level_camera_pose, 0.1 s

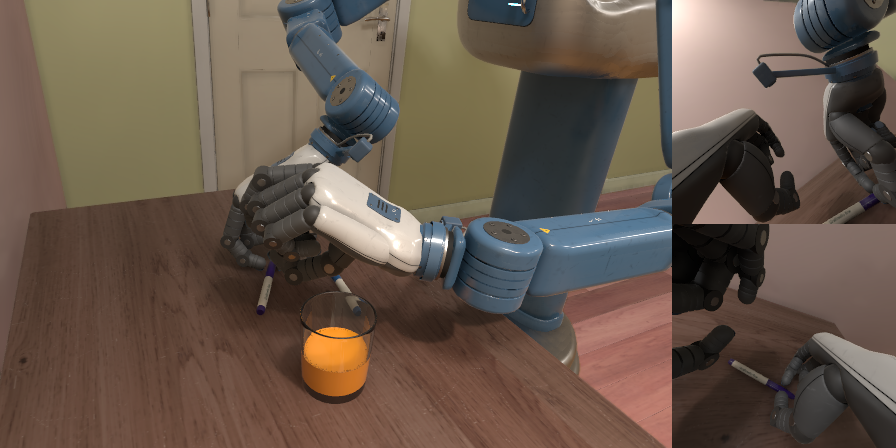R -77 393 625, 0 99 -15, -100 0 0, 4, tips 25 47 155, 26 83 157, 9 63 91, -14 60 80, -32 58 73. L -79 284 511, -84 53 15, 53 85 -4, 16, tips 24 -40 154, 25 -93 157, 8 -62 105, -14 -57 93, -30 -56 84. Camera 394, 3 44 90, 100 -6 0
R481598406500599485400500500004t500500500i500500500m500500500r500500500l500500500 L480571378416553515553585496016t500500500i500500500m500500500r500500500l500500500

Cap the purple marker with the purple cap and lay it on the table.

R481598406500599485400500500016t499492500i498510499m500500508r500498505l502497505
